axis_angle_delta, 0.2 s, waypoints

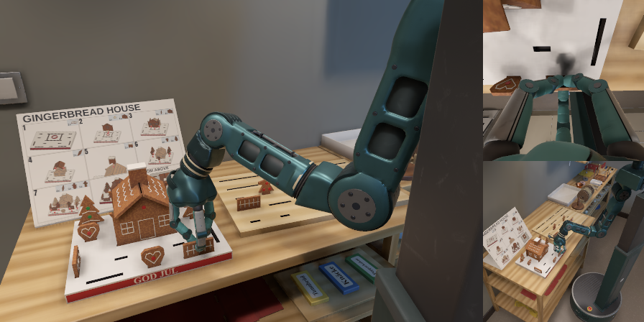R 252 341 51, -6 -3 -100, -15 -99 4, 3, tips 0 -7 152, 7 4 151, -13 7 152. Base. Camera -325 243 448, 93 0 -36, -1 -100 -2

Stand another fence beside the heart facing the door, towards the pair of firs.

position: 0.0 0.0 -0.1; rotation: 0.79 -0.62 0.03 0.1; gripper: 0.0; thumb: 0.0 0.5 -0.2; index: -0.5 -0.3 -0.3; middle: 0.8 -0.4 -0.4
base: 0.0 0.0 0.0
